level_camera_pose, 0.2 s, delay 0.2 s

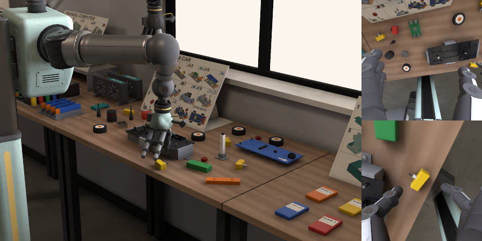R -68 772 1897, -3 100 -1, -39 -2 -92, 67, tips 0 -43 145, 23 103 129, 0 41 147, -23 103 129. L -106 491 2307, 0 100 0, 47 0 -88, 126, tips 0 76 145, 23 -74 147, 0 -74 147, -23 -74 147. Base. Camera 1623, 0 33 94, 100 0 0
R483693724497600499461498408067t500500500i500500500m500500500r500500500 L473623827500600500547500412126t500500500i500500500m500500500r500500500 B500500500

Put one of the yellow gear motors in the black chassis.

R483693725498600500505500400067t500499500
